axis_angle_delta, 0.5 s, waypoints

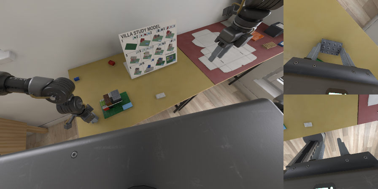R 383 -407 314, 0 1 -100, 24 -97 -1, 42. L 330 257 14, 0 0 -100, 78 62 0, 63. Camera 113 -13 620, 45 -10 -89, -21 -98 0

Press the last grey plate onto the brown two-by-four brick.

left position: 0.8 -1.6 6.1; rotation: -0.08 0.07 -0.99 5.2; gripper: 4.8
